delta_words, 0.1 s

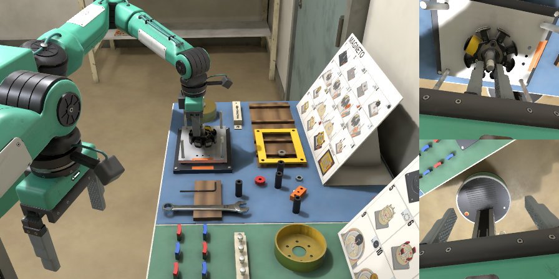R -203 446 427, 0 100 0, -32 0 -95, 110. L -53 666 1023, 1 100 0, -2 0 -100, 18. Base. Camera 731, -1 57 82, 100 2 0

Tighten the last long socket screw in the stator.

R right 0 tipaway 0 L left 8 away 1 tipaway 0 close 6 B500500500
